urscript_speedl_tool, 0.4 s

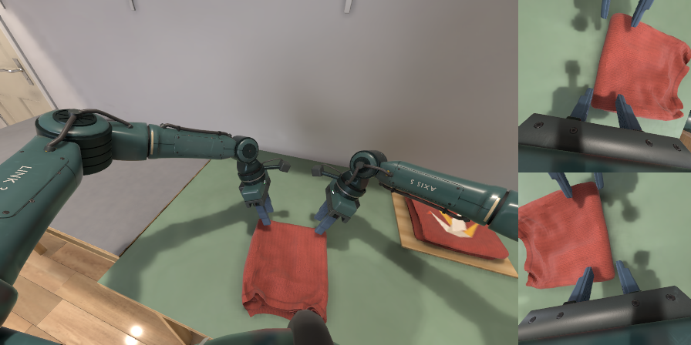R 167 473 362, -37 93 -6, 20 14 97, 42. L 25 469 388, 31 93 -19, -19 -14 -97, 42. Base. Head 11 39. Camera 535, 0 63 78, 100 0 0

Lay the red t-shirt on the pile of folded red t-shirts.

speedl(in_tool([-0.007, 0.009, 0.023, 0.00, 0.00, 0.00]), a=5) # right
rq_move(158) # right
speedl(in_tool([-0.008, -0.007, 0.021, 0.00, 0.00, 0.00]), a=5) # left
rq_move(158) # left
set_base([0.000, 0.000, 0.000])
set_head([0.00, 0.00])
